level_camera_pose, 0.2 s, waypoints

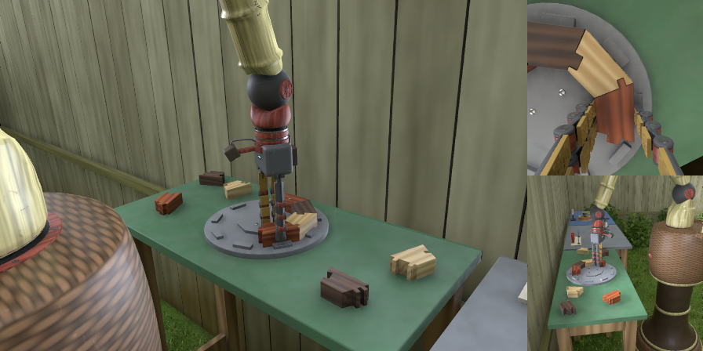R 6 371 754, 0 100 0, 28 0 -96, 46. Base. Camera 416, -2 33 94, 100 5 0
R501593438500600500528500404046 B500500500

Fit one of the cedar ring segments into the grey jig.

R502593438500600500528500404058
